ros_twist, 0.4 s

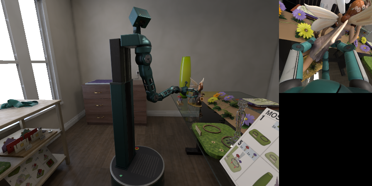R 508 369 127, 98 0 -21, -2 -100 -9, 37, tips 0 -39 158, 19 11 153, -18 10 153. Base. Camera 415 -1021 458, -34 91 -24, 94 34 -2

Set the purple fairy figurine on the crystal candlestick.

twist: {linear: {x: 0.011, y: -0.034, z: 0.050}, angular: {x: 0.00, y: -0.01, z: -0.08}}
gripper: {position: 0.022}
thumb: {thumb_x: 0.000, thumb_y: 0.000, thumb_z: 0.000}
index: {index_x: 0.000, index_y: 0.000, index_z: 0.000}
middle: {middle_x: 0.000, middle_y: 0.000, middle_z: 0.000}
cmd_vel: {linear: {x: 0.000, y: 0.000}, angular: {z: 0.000}}
